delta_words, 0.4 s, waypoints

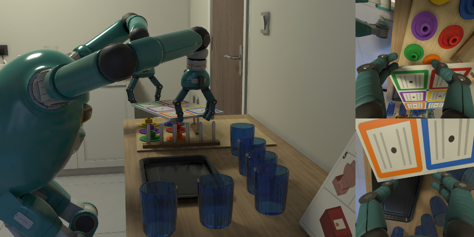R 45 292 1299, -5 99 10, 93 1 38, 70, tips 0 -44 146, 12 43 147, -12 43 146. L -122 296 1578, 8 98 -17, 92 -1 38, 70, tips 0 44 146, 12 -43 147, -12 -43 147. Base. Camera 436, 0 22 97, 100 1 0

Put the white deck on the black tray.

R left 4 up 1 away 9 tipaway 1 open 1t500499499i500499499m500500501 L right 4 up 3 near 9 tipnear 1 cw 1 tipright 1 close 1t500500500i500499500m500502499 B503475425
